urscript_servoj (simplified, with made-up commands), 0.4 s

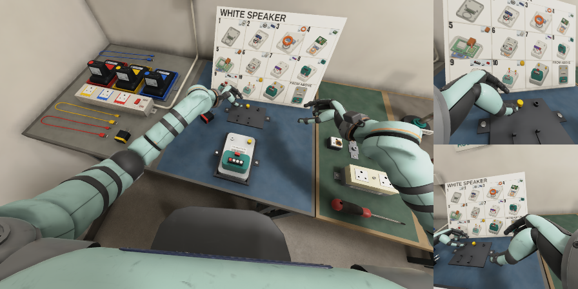R joints 7 53 -4 133 55 -63 103, 461 -231 152, 33 72 -62, 91 -42 0, 33, tips 13 8 105, 13 70 105, 5 37 62. L joints 45 14 -32 76 52 -46 66, 595 -53 45, 0 -78 -63, -100 0 -1, 17, tips 13 -19 105, 13 -60 105, 5 -37 62. Torso joints 234. Base. Head 4 54. Camera 133 4 539, 47 4 -88, 7 -100 -1
right: servoj([0.1140, 0.9254, -0.0623, 2.3295, 0.9598, -1.0933, 1.8031])
right: rq_move(152)
right: set_thumb([0.013, 0.008, 0.105])
right: set_index([0.013, 0.070, 0.105])
right: set_middle([0.005, 0.037, 0.062])
left: servoj([0.7828, 0.2366, -0.5521, 1.3278, 0.9022, -0.7982, 1.1461])
left: rq_move(203)
left: set_thumb([0.013, -0.019, 0.105])
left: set_index([0.013, -0.060, 0.105])
left: set_middle([0.005, -0.037, 0.062])
set_torso([0.234])
set_base([0.000, 0.000, 0.0000])
set_head([0.0714, 0.9466])

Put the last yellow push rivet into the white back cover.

right: servoj([0.1144, 0.9224, -0.0650, 2.3298, 0.9564, -1.0941, 1.8033])
right: rq_move(151)
right: set_middle([0.006, 0.037, 0.062])
left: servoj([0.7844, 0.2249, -0.5557, 1.3121, 0.8919, -0.7865, 1.1416])
set_base([0.000, 0.000, 0.0001])
